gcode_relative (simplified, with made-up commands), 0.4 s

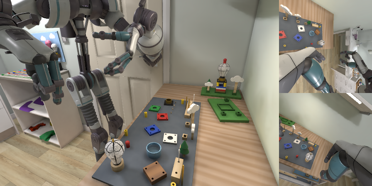R 453 -502 280, 0 1 -100, 100 0 0, 19, tips 21 28 153, 23 80 155, 9 54 93. L 417 -267 350, -61 -79 -10, -49 28 83, 119, tips 21 14 152, 30 -130 154, 6 -130 154. Base. Camera 827 -661 415, -51 76 -40, 85 52 -7

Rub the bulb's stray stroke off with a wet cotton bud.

T1 G91 G1 X0.0 Y0.0 Z0.0 A0.0 B0.0 C0.0 S10.8
T1 M100 (thumb) -0.1 1.6 -0.9
T1 M100 (index) 0.5 -5.8 -0.9
T1 M100 (middle) 0.0 -0.8 -4.8
T2 G91 G1 X0.7 Y-3.2 Z2.2
M100 (base) -0.5 0.4 0.0
